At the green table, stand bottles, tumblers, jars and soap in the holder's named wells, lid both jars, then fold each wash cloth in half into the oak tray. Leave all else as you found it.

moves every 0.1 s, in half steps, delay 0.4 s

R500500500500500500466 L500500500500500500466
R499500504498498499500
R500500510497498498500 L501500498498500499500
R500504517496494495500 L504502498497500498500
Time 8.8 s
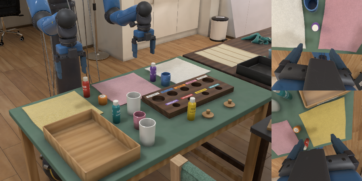C527 R436633548500600500414500449094e395594614 L512643632500600500414500449094e471608696

R499508526493492493500 L504504498495500497500
R499510536490488490500 L505504496492500497500
R499512543486484488500 L507506493489502495500
R499512550483484486500 L510508493489502492500
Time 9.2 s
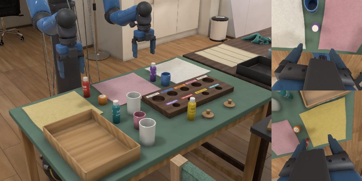C527 R436633549501600499414500449075e394595615 L512644632500600500414500449094e471608696

R499514553484482484500 L511508491489502492500
R500514556484480484500 L512510489486502492500
R500514556483482483500 L514512488484500491500
R500516556483482483500 L515512489484500491500
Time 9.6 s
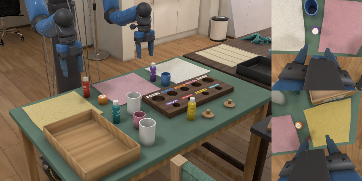C527 R436636558510599490420502439060e389601625 L514645630504600493413500450060e470608698

R500514556484482484500 L515510489483502490500
R500514556484482484500 L514510488483502490500
R500516552483482486500 L514510488486502492500
R503520537488486489500 L513510489487502494500
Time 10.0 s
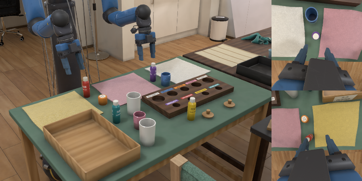C527 R436638568523595481429503430060e379608642 L517647628509598483413500451060e467609702

R509526519493492493500 L510508493489500492500
R515534503496496495500 L507506493490500493500
R517538493 L507504493492500497500
R515532489 L505504496494500498500
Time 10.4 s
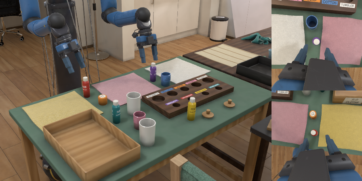C527 R436642582538588473441500419060e367609658 L520650625516594470412500452060e465609706

R510522493 L502502497497500498500
R507512497 L501500498
L500500500
hold
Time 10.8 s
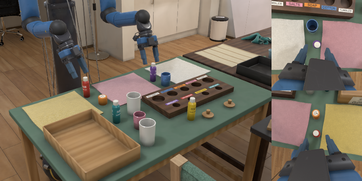C527 R439650582541587472443500418060e365609661 L522651624519591464412500452060e464609708

hold
R500500500
R502506497 L501506498
R506514495 L503514495
R513524492 L505526489
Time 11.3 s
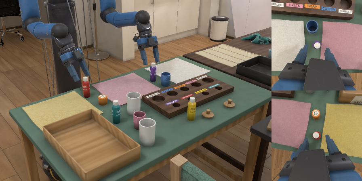C527 R440652581541587472443500418060e366609659 L522652623520591463412500452060e463609708

R517532490 L509534484
R516536487 L509538484
R516534487 L508536486
R513526492 L505526489
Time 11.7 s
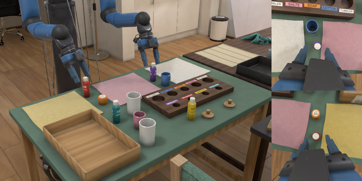C527 R441654580541587472443500418060e366609659 L523654623520591463412500452060e463609708

R508516496 L503516492
R504508498 L502508497
R500502500
hold
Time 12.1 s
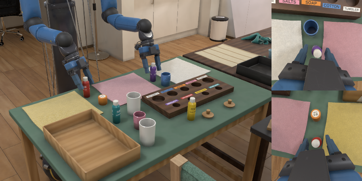C527 R445661578541587472443500418060e369609656 L524662619520591463412500452060e465609705

hold
R500498500500500500494 L500498500498500499494
hold
hold
hold
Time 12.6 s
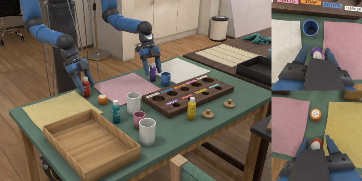C527 R446664577541587472443500418060e370609655 L525664618520591463412500452060e466609704

R500500500500500500494 L500500500500500500494
hold
R500500500500500500494 L500500500500500500494
hold
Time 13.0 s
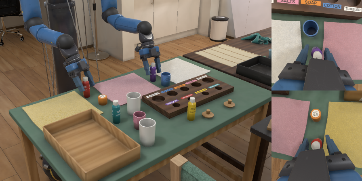C527 R446664577541587472443500418055e370609655 L525664618520590463412500452054e466609705

R500500500500500500494 L500500500500500500494
hold
R500498500500500500494 L500498500500500500494
hold
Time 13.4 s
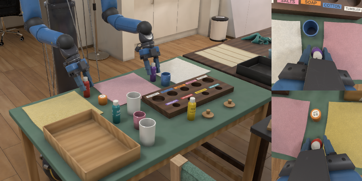C527 R446664577541587472443500418043e370609655 L525664618520590463412500452043e466609705

R500500500500500500494
hold
R499498502500500500494 L499500502500500500494
hold
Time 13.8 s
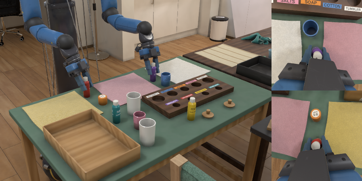C527 R446664577541587472443500418033e370609654 L525664618520591463412500452034e466609705

hold
R500500500
hold
R500498500 L500498500
R500492500 L500496500
R500482500 L500492500
R500470500 L500486500
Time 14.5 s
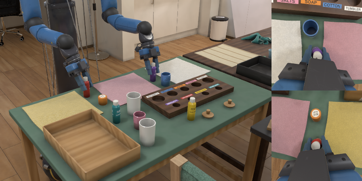C527 R446664577541587472443500418033e370609655 L525664619520591463412500452034e466609705

R500456500 L500482500
R500444500 L500478500
R504436501 L500474500
R514436500 L500468500
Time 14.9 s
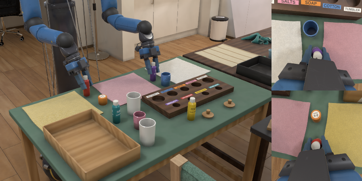C527 R446661577541587472443500418033e370609655 L525663618520591463412500452034e466609705

R528442502500498500500 L500464500
R547456503 L504460501
R562470502500496500500 L508460503
R572482502 L515462503
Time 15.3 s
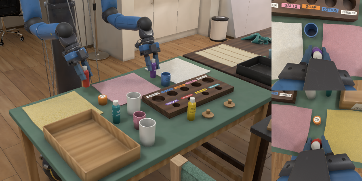C527 R447648577541587472443500418033e370609654 L525658618520590463412500452034e466609705

R581488503500496500500 L521464505
R583488504500496500500 L527468507502498501500
R583488504500496500500 L531472508
R583490504501496498500 L533476509500498500500
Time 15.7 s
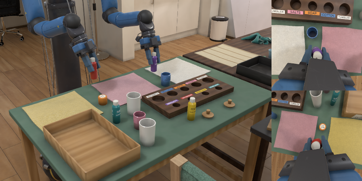C527 R458640578542587472445500417033e376609648 L526649619520590463412500452034e467609704

R581488503501496498500 L530480509
R575488504498496499500 L527484507500498500500
R571490504498496499500 L523486506500498500500
R559492503 L520488507
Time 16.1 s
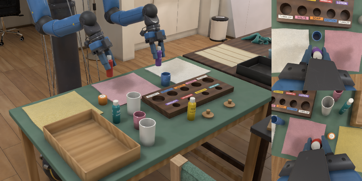C527 R477638578542587474447500415033e388606641 L533642620520591463413500451034e470608701

R547492503500498500500 L515490503
R530494502500498500500 L510494503500498500500
R519496501 L508494503
R509496501
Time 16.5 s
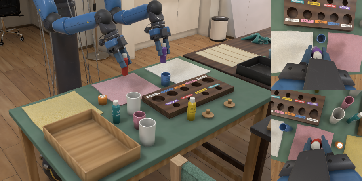C527 R493636579543587475449500414033e400601636 L538639622521591463413500450034e473608699

hold
hold
hold
hold
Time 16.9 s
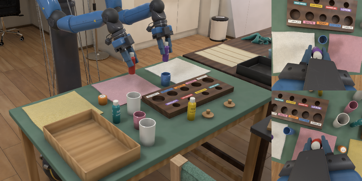C527 R500635579543587475450500413033e406598634 L541638622521591464414500449034e474607698

R500500500 B503501501
B508502502
B513503504
B518504505
B523505506
L501502498 B527505507
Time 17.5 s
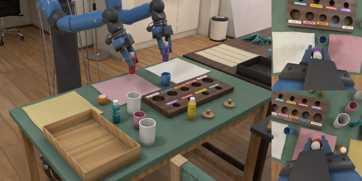C527 R500635579543587475450500413033e407598634 L541637622521591464414500449034e475607698

B530506509
B532507509
B534508509
B534507510
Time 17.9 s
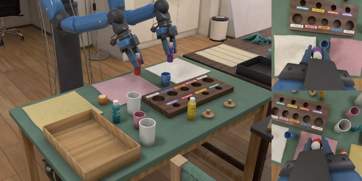C527 R507635575544587476452500413033e413598628 L548637618522591464415500448034e480607693

B534507510
B533507509
B531507508
B527506508
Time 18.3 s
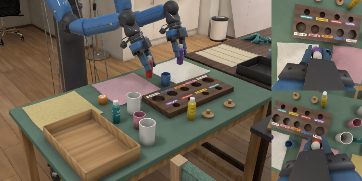C527 R521635567544587477454500411033e425598617 L559638612523591465416500446034e490607684

B524505507
B520504506
B515503504
B510502503
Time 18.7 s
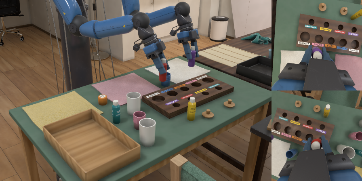C527 R533635560545587478456500410033e438598607 L571638606523591465417500444034e501607676

hold
hold
hold
hold
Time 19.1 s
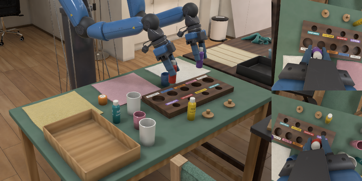C527 R544635555545587479458500409033e446598601 L581638601524591466419500442034e507607671

hold
hold
hold
hold
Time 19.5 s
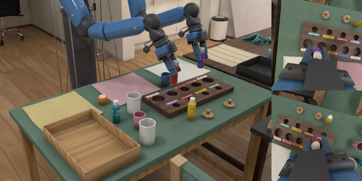C527 R545635554545587479458500409033e447598600 L581638601524591466419500442034e508607670

hold
hold
hold
R500498500e501508498 L500498500e501508498
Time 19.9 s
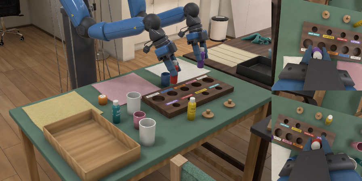C527 R545635554545587479458500409033e447598600 L581638601524591466419500442034e508607670

Re503514500 Le504514495
Re504520498 Le507520495
Re505522497 L500496500e508524494
Re505526497 Le509528492
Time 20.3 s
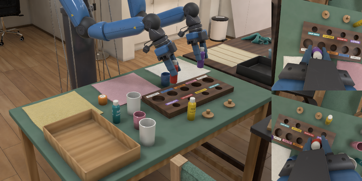C527 R544635554545587479458500409033e447598600 L581638601524591466419500442034e508607670

R500496500e508530497 Le511532491
Re510532495 Le512534489
Re510532495 Le513534488
Re510532495 Le515534489
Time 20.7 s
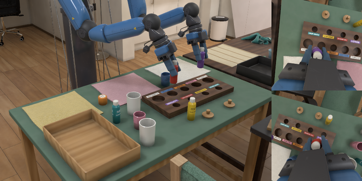C527 R544635554545587479458500409033e447602600 L581638601524591466419500442034e509612669

Re512532495 Le516534487
Re512532495 Le516534487
Re512530495 Le517534486
R500500500e512528495 Le516530487
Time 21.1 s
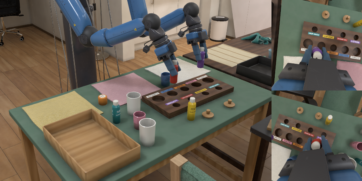C527 R545635554545587479458500409033e449609599 L581638601524591466419500442034e512619667

Re510524495 L500500500e515526489
Re510520495 Le511522491
Re507516498 Le509516492
R499500502
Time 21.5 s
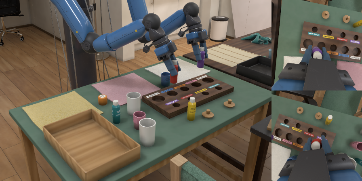C527 R544635554545587479458500409033e452616598 L581638601524591466419500442034e515627664

Re503506500 Le503506497
hold
hold
hold
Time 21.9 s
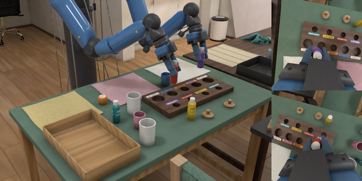C527 R545635554545587479458500409033e454621597 L581638601524591466419500442034e518632662

hold
R507504501
R517508502500498500500
R531510503
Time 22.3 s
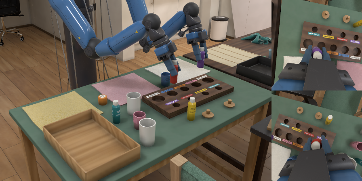C527 R545635554545587479458500409033e454621597 L581638601524591466419500442034e518633662

R546514505500498500500
R557520507500496497500
R564526508500494497500
R557528507
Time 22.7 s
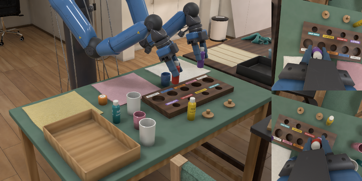C527 R547636555545587480459500409033e455621597 L581638601524591466419500442034e518633662

R543528505498496499500
R527530505
R513534503
R504538501
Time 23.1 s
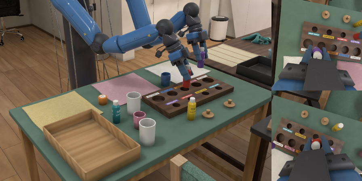C527 R559641556546586481461500408033e462616596 L581638601524591466419500442034e518633662

R500540500
R500532500
R500522500
R499510502
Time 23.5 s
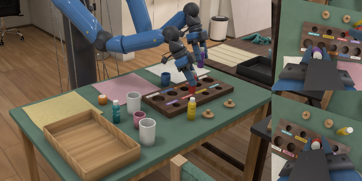C527 R566649556547586481463500407033e465613596 L581638601524591466419500442034e518633662

hold
hold
hold
R498500499502500501500
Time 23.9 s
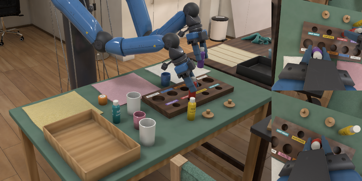C527 R566655556547586481463500407033e464613596 L581638601524591466419500442034e518633662

R498502499
R500504500
R500504500
R499504502
R499504502
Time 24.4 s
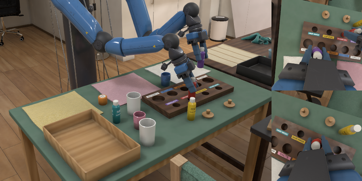C527 R566656556547586482463500407033e464614596 L581638601524591466419500442034e518633662

R500506500
R500504500
hold
hold
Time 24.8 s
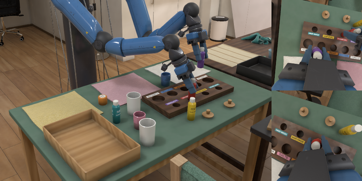C527 R566657556547587482463500407033e464614596 L581638601524591466419500442034e518633662

R499506502
R499510502
R500512500
R500510500
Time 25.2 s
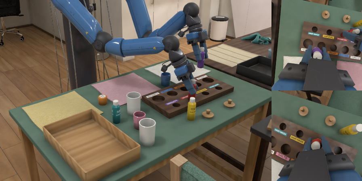C527 R566658556547586482463500407033e464614596 L581638601524591466419500442034e518633662

R498510499
R497510500
R499506502
hold
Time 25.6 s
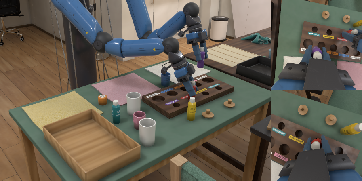C527 R566660557547587482463500407033e464614596 L581638601524591466419500442034e518633662

R499502502502500501500 L500500500
hold
R500502500
R500502500500500500519
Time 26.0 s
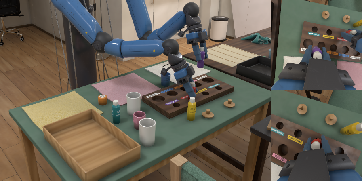C527 R566661556547586481463500407033e464614597 L581638601524591466419500442034e518633662

hold
hold
hold
hold
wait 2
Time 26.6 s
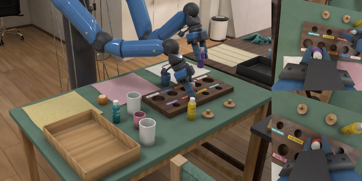C527 R566661556547587482463500407033e464614596 L581638601524591466419500442034e518633662

hold
hold
R499492502
R496482502
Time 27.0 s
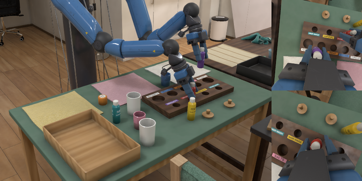C527 R566662556547587482463500407052e464614596 L581638601524591466419500442034e518633662

R492468503
R489452504
R488438505
R485430505
R477428502
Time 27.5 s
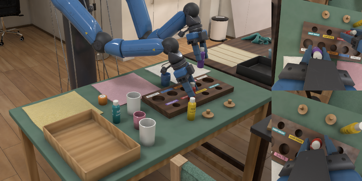C527 R565659557547587482463500407052e464614597 L581638601524591466419500442034e518633662

R467436495502504501500
R452454485502508501500
R440472478500510500500
R428486470500512500500 L494498495
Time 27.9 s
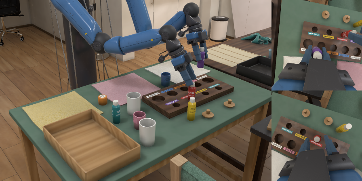C527 R562645558547586482463500407052e463615597 L581638601524591466419500442034e518633662

R421494464502514501500 L488500487500502500500
R418500461502514501500 L480500477500504500500
R418500461500514503500 L472502468500506500500
R418500464500514503500 L463502458500508500500
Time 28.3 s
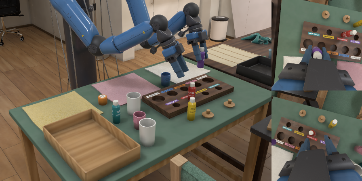C527 R550636554546586479458501409052e459618596 L581638601524591466419500442034e518633662

R418500464500514500500 L455502448500508500500
R416500463500514500500 L449502440500510500500
R418500461500514503500 L447504436498512499500
R419500462500516503500 L445504435498510499500
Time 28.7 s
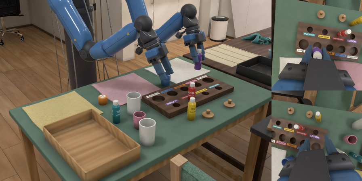C527 R532635546542587475448501414052e449624595 L576638595523591465417500445034e517633660

R418498464500516500500 L445504438500510500500
R418498464500514500500 L446502438499512502500
R419498462500514503500 L447502436499512502500
R418500464500514503500 L451506434500510500500
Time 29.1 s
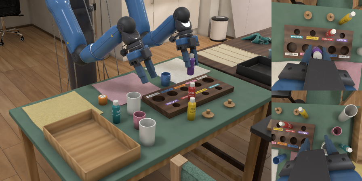C527 R514635538539587471439501421052e439628595 L565639581521591463413500451034e514632656

R418500464500514500500 L457510434498508499500
R418500464500514500500 L468518433498506499500
R418498464500514503500 L478524431
R418498464500516503500 L488526434
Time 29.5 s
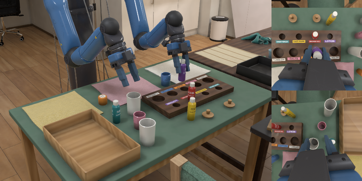C527 R495635530535588467431501428052e431631595 L553640567518591462409500458034e511631650

R419498462500516500500 L495526441
R419498462500514500500 L498524456
R418498464500514503500 L501522472
R418498467500514503500 L500524484
